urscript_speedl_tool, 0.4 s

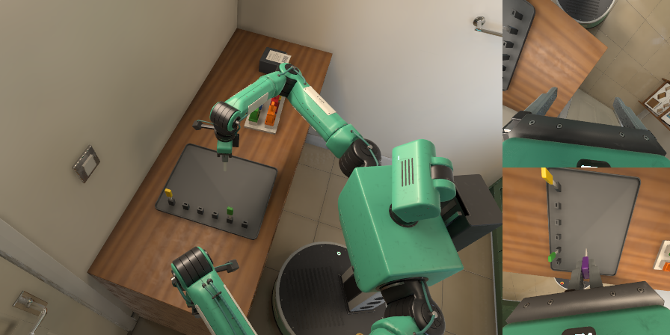R -33 983 684, 0 100 -1, 1 1 100, 11. L -84 960 225, 0 100 0, 11 0 -99, 110. Base. Camera 2052, 5 84 55, 100 -6 0

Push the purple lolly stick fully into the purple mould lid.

speedl(in_tool([-0.068, 0.225, -0.020, 0.01, 0.00, -0.58]), a=5) # right
rq_move(255) # right
speedl(in_tool([0.000, 0.000, 0.000, 0.00, 0.00, 0.00]), a=5) # left
rq_move(0) # left
set_base([0.000, 0.000, 0.000])
